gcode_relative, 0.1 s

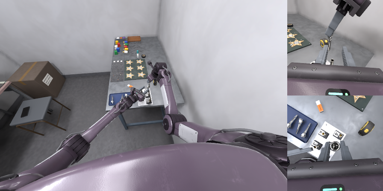R 681 -169 1001, 36 21 -91, 53 -85 2, 26. L 617 -121 980, 63 -76 -18, -77 -64 3, 36. Camera 129 -14 1593, 57 -11 -82, -18 -98 0

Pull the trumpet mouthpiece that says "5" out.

T1 G91 G1 X-7.9 Y0.6 Z1.3 A-0.2 B-0.1 C-0.6 S0.1
T2 G91 G1 X-0.2 Y0.4 Z0.1
